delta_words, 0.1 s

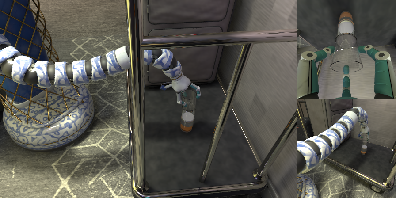R 204 832 848, 47 88 -4, 53 -25 81, 66, tips 0 -41 146, 36 20 146, -36 20 146. Camera 1307, 0 70 71, 100 0 0

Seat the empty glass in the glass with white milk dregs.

R right 6 down 1 near 2 tipleft 4 close 14t500517495i480487494m518488495
